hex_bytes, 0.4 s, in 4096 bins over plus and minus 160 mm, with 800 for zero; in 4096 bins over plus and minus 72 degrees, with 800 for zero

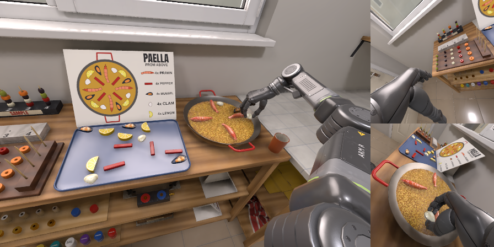R 334 406 572, 0 100 0, -99 0 11, 20, tips 15 29 124, 24 65 126, 6 65 125, -10 43 56, -22 42 51. L -545 239 -45, 0 100 0, 62 0 -78, 96, tips 15 12 123, 21 -106 124, 4 -106 125, -13 -107 122, -28 -104 102. Base. Head -39 34. Camera 480, 6 65 76, 100 -10 0

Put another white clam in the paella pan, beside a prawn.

8177F392E800800800F178008008008008008008008008008008008008008008007FC803801800800800000800800800800800800800800800800800800800800800800800800800800
